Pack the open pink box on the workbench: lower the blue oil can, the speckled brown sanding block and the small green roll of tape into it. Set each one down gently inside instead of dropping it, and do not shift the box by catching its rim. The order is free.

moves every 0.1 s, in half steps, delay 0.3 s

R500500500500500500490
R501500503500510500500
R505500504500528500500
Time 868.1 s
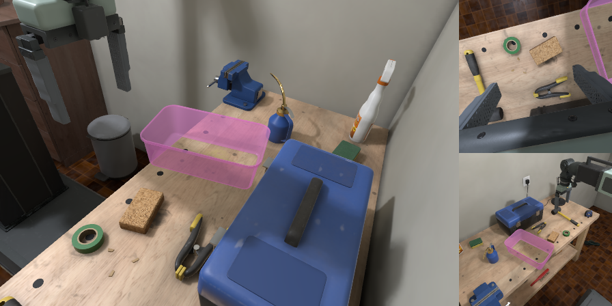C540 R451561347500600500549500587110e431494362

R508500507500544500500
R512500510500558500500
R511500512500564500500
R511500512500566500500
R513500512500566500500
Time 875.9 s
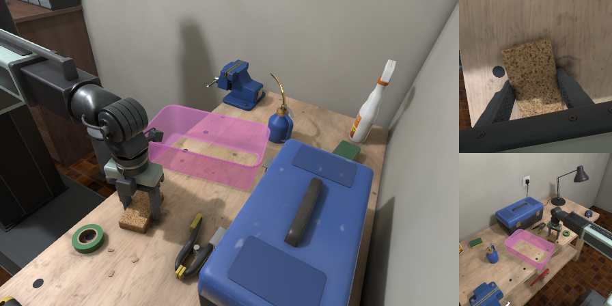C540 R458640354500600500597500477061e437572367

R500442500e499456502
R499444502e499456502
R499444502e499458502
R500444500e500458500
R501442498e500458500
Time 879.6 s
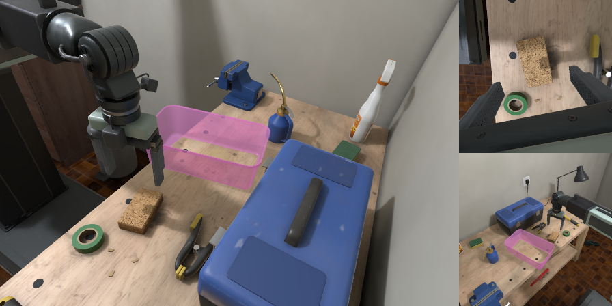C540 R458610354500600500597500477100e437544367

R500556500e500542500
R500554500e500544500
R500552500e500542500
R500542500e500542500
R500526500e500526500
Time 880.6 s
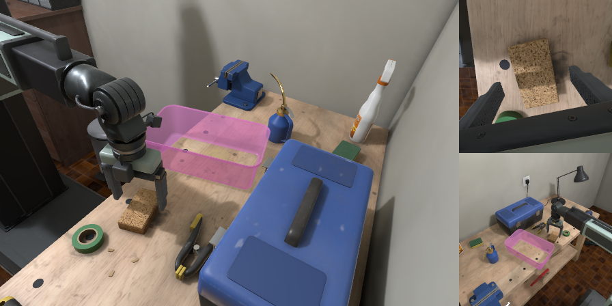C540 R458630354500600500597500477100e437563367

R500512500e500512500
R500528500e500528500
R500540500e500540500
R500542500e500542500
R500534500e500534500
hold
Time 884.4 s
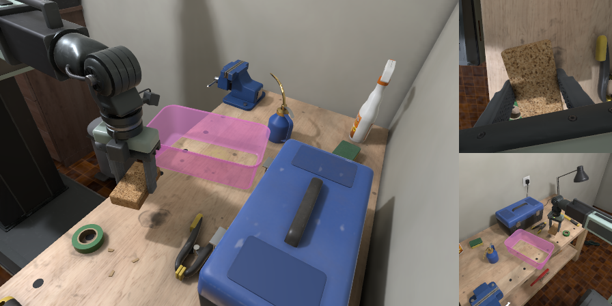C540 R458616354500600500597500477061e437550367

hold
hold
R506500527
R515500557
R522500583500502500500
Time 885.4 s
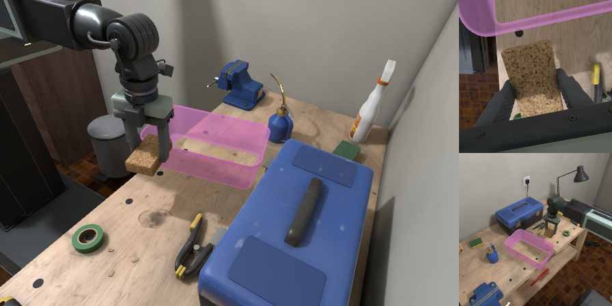C540 R464609376500600499597500475061e441542387

R527500605503502499500
R527500601503504499500
R521500580
R514500555
R506500527
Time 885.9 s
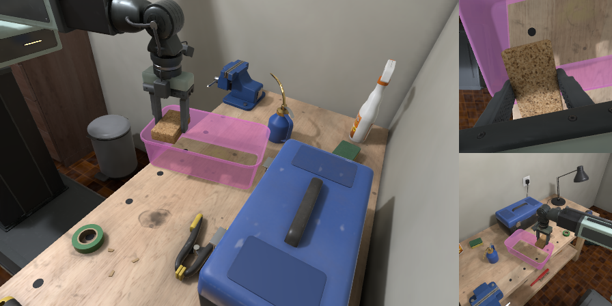C540 R472609405500600500596500472061e447542411

hold
R500500500
hold
hold
R500508500e502508501
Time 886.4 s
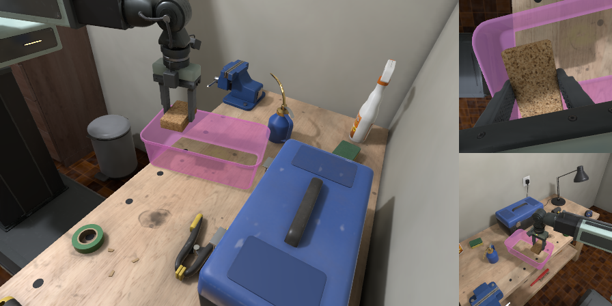C540 R473609412500600500596500472061e449542417

R500520500e502522501
R500536500e502534501
R500548500e500542500
R500558500e500544500
R500556500e500544500
R498556499e500542500
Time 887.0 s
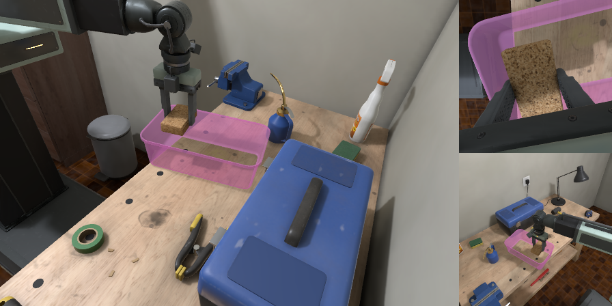C540 R473615413500600500596500472061e449549417

R500556500e500542500
R501554498e502542501
R500554500e502542501
R500556500e500542500
R500550500e502542501
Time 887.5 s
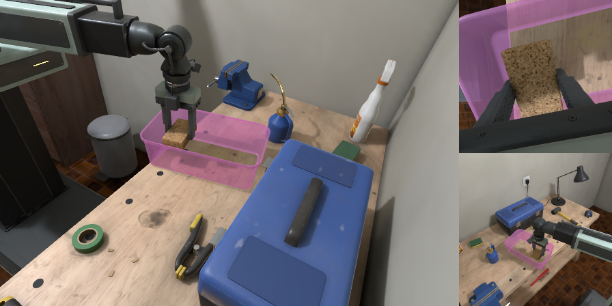C540 R473627412500600500596500472061e449561417

R500540500e500540500
R500522500e500522500
hold
hold
hold
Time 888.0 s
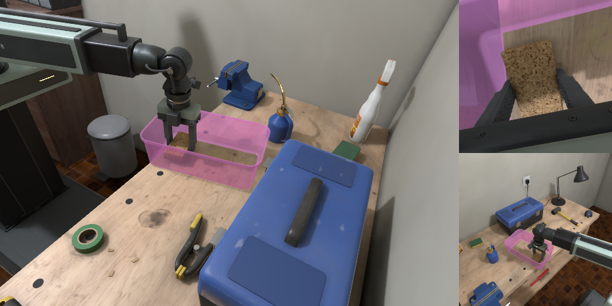C540 R473639412500600500596500472061e449572417

R500500500500500500513
hold
hold
hold
hold
hold
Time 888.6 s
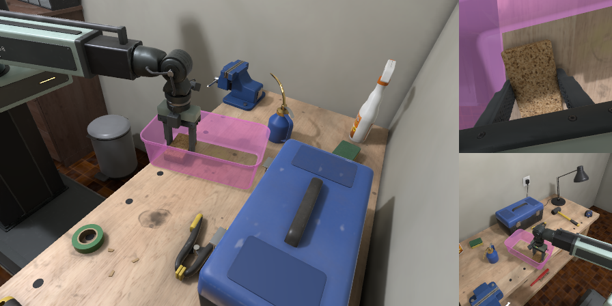C540 R473639412500600500596500472074e449572417

R500498500
R500490500e500490500
R500476500e500476500
R500460500e500464500
R500448500e500456500
R500442500e500456500
R500444500e500456500
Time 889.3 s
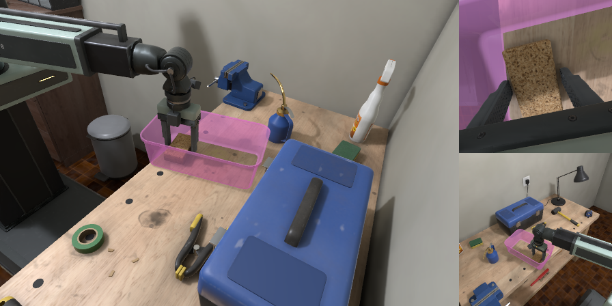C540 R473635412500600500596500472074e449567417

R500444500e500458500
R500444500e500458500
R500444500e500458500
R500444500e500458500
R500450500e500458500
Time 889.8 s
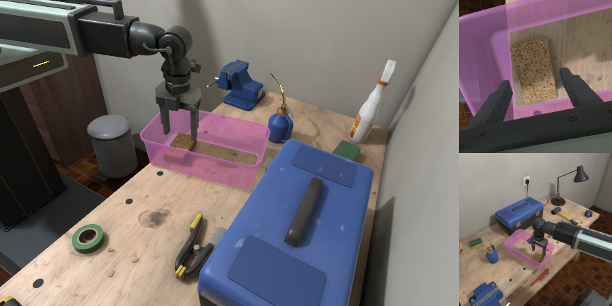C540 R473623412500600500596500472074e449554417

R500462500e500462500
R500480500e500480500
hold
hold
hold
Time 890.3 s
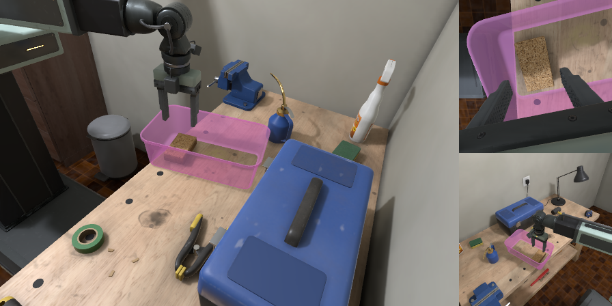C540 R473611412500600500596500472074e449544417

hold
R484500470500494500526
R466500435498484499500
R452500407498476499500
R443500394499474502500
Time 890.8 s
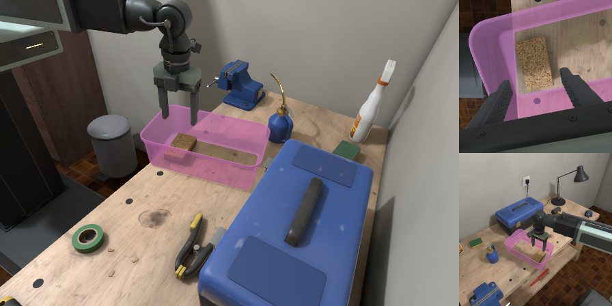C540 R472611410500600500597500474074e448544415

R438500386499472502500
R438500384500470500500
R440500384497470501500
R439500382497470501500
R439500382497472501500
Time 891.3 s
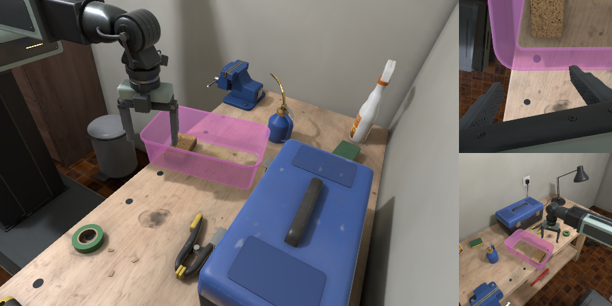C540 R457611381501600501600499499100e434544391

R437500381497472501500
R438500384497470501500
R441500387499470502500
R453500410499478502500
R469500438497486501500
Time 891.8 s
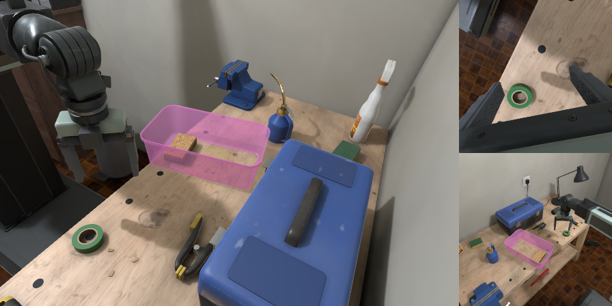C540 R440611349501600500596499528100e420544364

R485500468497492501500
hold
hold
R500500500
hold
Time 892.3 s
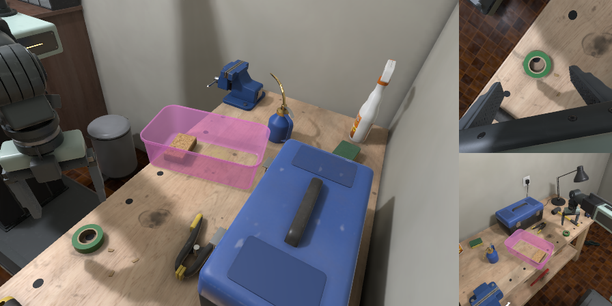C540 R432611334500600500592500540100e414544352

R500508500e499510502
R500524500e499524502
R500540500e499538502
R500552500e499544502
R500558500e499544502
R500556500e499544502
